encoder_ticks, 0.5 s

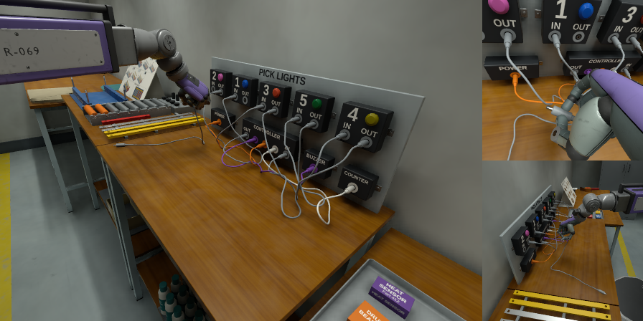R joints -17 91 37 -11 -58 64, 665 188 160, 10 43 -90, 82 -55 -17, 0, tips 17 37 105, 19 57 102, 7 32 69, -7 28 63, -17 31 56. Torso joints 693. Base. Camera 233 -510 390, 61 64 -46, 74 -67 6
1853,3086,37,1924,1391,2778,0,17,37,105,19,57,102,7,32,69,-7,28,63,-17,31,56,693,0,0,2048

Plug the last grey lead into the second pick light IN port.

1839,3098,89,1705,1248,3214,0,21,62,83,25,36,85,7,32,70,-8,28,62,-16,31,57,693,0,0,2048
